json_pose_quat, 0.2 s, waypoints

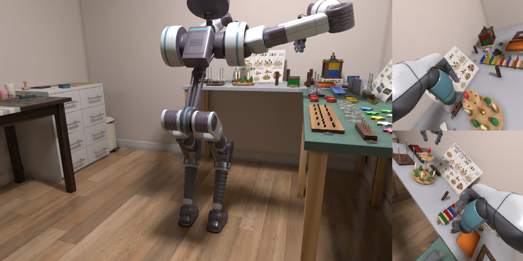R 553 -518 1059, 0 0 -100, 91 42 0, 24, tips 21 36 153, 34 80 154, 9 80 154. L 718 -117 1088, 14 -14 -98, -80 57 -20, 20, tips 21 -29 153, 23 -86 155, 9 -54 93. Base. Camera -1491 -496 1032, 91 32 -26, 33 -94 -2
{"right": {"position": [0.553, -0.518, 1.059], "rotation": [0.001, -0.537, -0.844, -0.001], "gripper": 0.024, "thumb": [0.021, 0.036, 0.153], "index": [0.034, 0.080, 0.154], "middle": [0.009, 0.080, 0.154]}, "left": {"position": [0.718, -0.117, 1.088], "rotation": [0.031, -0.453, 0.886, -0.098], "gripper": 0.020, "thumb": [0.021, -0.029, 0.153], "index": [0.023, -0.086, 0.155], "middle": [0.009, -0.054, 0.093]}, "base": [0.000, 0.000, 0.000]}

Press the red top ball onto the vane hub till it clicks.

{"right": {"position": [0.553, -0.519, 1.059], "gripper": 0.025, "index": [0.034, 0.081, 0.154], "middle": [0.009, 0.081, 0.154]}, "left": {"position": [0.718, -0.116, 1.089], "rotation": [0.017, -0.458, 0.882, -0.107], "thumb": [0.022, -0.029, 0.153], "index": [0.023, -0.085, 0.155], "middle": [0.009, -0.054, 0.092]}}
